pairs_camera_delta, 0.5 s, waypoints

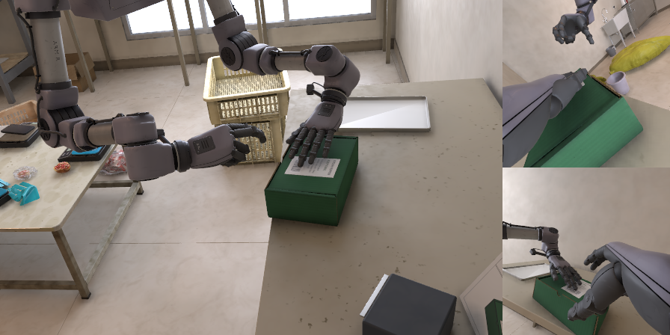R -18 -40 1073, 63 22 75, 70 -57 -43, 86, tips 15 -4 125, 25 98 126, 5 97 126, -11 40 66, -27 38 59. L 156 -28 1228, -4 94 34, 52 -27 81, 25, tips 56 -104 74, 30 -143 97, 5 -145 111, -20 -143 99, -44 -122 85. Base. Camera 1512, -13 -83 -54

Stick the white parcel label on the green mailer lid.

R: position x=-3 y=+0 z=-1 rotation rx=-0.3 ry=-0.7 rz=+0.3 grip=+1 thumb thumb_x=+0 thumb_y=-1 thumb_z=+0 index index_x=+0 index_y=+1 index_z=+0 middle middle_x=+0 middle_y=+1 middle_z=+0 ring ring_x=+0 ring_y=+0 ring_z=+0 little little_x=+0 little_y=+0 little_z=+0 | L: position x=-3 y=-9 z=-5 rotation rx=+0.7 ry=+0.1 rz=-0.1 grip=+2 thumb thumb_x=+1 thumb_y=+0 thumb_z=+1 index index_x=+0 index_y=+0 index_z=+0 middle middle_x=+0 middle_y=-5 middle_z=-5 ring ring_x=+0 ring_y=-1 ring_z=-1 little little_x=+0 little_y=+1 little_z=+0 | base forward=+0 left=+0 turn_left=+0.0
